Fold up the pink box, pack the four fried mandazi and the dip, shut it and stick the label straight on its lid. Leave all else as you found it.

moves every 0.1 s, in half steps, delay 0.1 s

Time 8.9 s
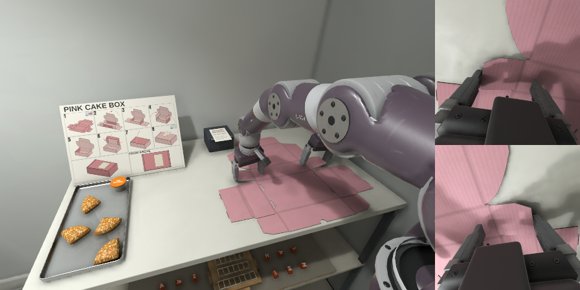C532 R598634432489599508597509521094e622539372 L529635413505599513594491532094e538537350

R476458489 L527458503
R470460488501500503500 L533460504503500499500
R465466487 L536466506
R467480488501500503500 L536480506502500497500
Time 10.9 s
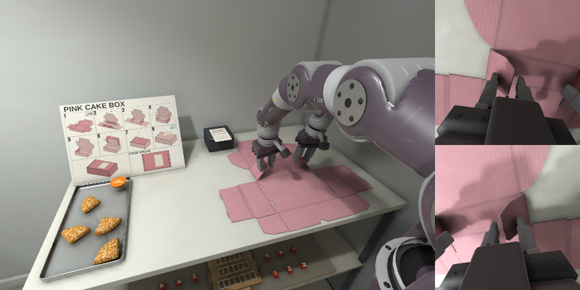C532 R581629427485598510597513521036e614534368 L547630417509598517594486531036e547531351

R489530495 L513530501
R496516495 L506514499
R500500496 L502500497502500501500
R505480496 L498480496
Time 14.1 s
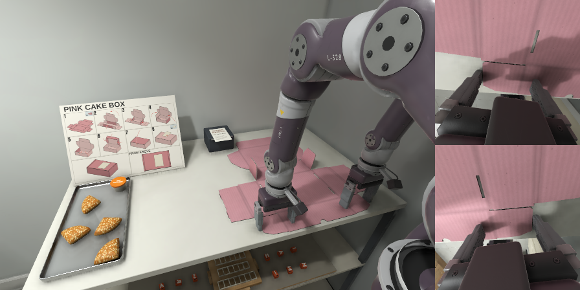C532 R614637379496600492594506532094e624514363 L543638359507600495598494521094e542513343

R491492499 L510494504
R490484496 L510486504
R489470495 L511470505
R487458494 L514458504
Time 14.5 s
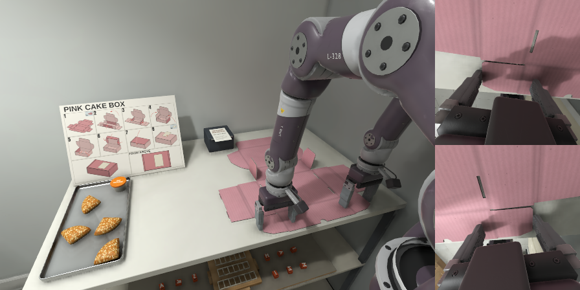C532 R614636380497600492595506532094e623513362 L543637359507600495597495522094e543512343

R480454494 L521454504
R480460494 L523458505
R503486502 L497486501
R530516509 L469516492
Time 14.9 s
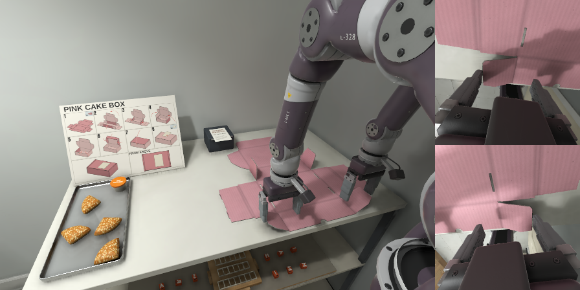C532 R611627379497600492595506532094e622505360 L546628360507600495597494521094e545504341

R526536507 L472536492
R509542501 L492542497
R498532496 L504532500
R492518495 L509518501
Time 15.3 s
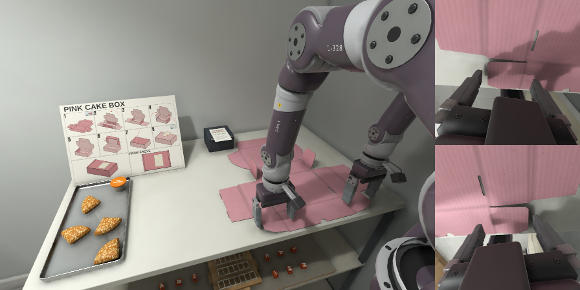C532 R615634380495599491594507533094e626511362 L542635359509599495598492521094e540511342

R490506494 L512506500
R489496495 L513494501
R489480495 L512480500
R487466494 L513468501
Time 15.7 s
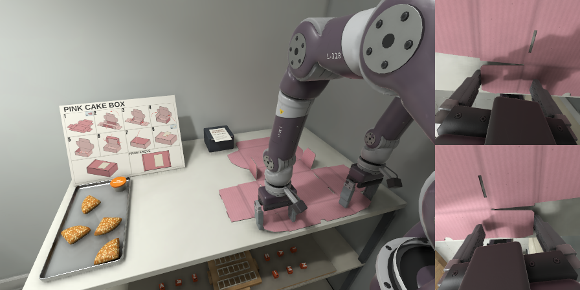C532 R614636379495600492594507532094e624513362 L544637359509600495597493521094e542512343

R481460493 L519460503
R475458491 L525456506
R468462491 L532460509500502500500
R464468489500498500500 L537468509
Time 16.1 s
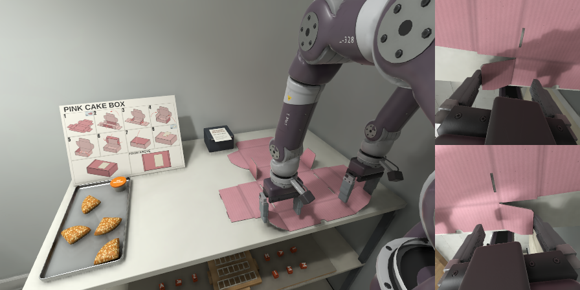C532 R610628378496600492594507532094e622506360 L547629360508600495597493521094e545505341

R466480490 L535482508
R472492492 L529492507
R483498494 L517498504
hold
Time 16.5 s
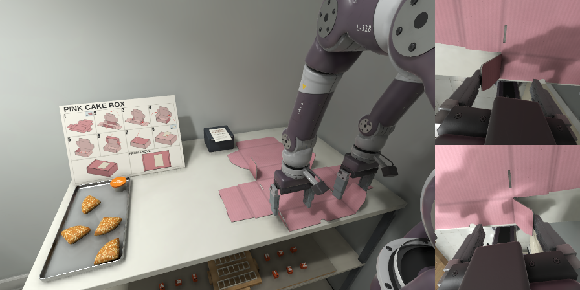C532 R603624377496600492594506533094e617502357 L554625362507600495598494521094e551502341

hold
R501498498500500500460 L501498498500500500460
R501498498500500500460 L501498498500500500460
R501498498500500500460 L502498497500500500460
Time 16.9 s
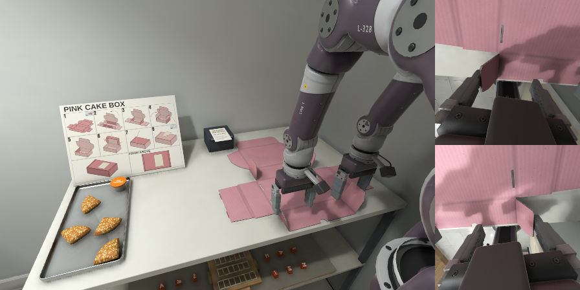C532 R602624376496600492594506533083e617503357 L555625363508600495598493521093e551502341

R501500498500500500482 L502498497500500500474
hold
R499498497
R497500498 L503502499
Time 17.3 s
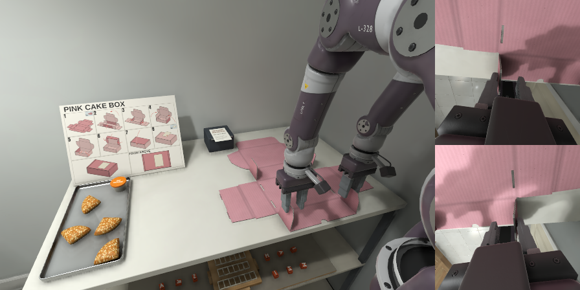C532 R602624376496600492594506533036e617503357 L555625362508600495598494521036e552502341

R480514494501500503500 L517514506501500498500
R463530491 L535530513502500497500
R462538490499500502500 L537538512
R468540491 L532540509501500498500
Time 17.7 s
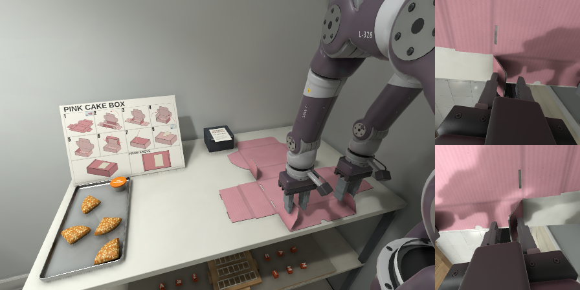C532 R598627375495600492594507533036e614506357 L559628364509600496598492521036e554505343

R478536493501500503500 L523536505
R489530495 L513530501
R495516497 L507516500
R499500497 L501500498
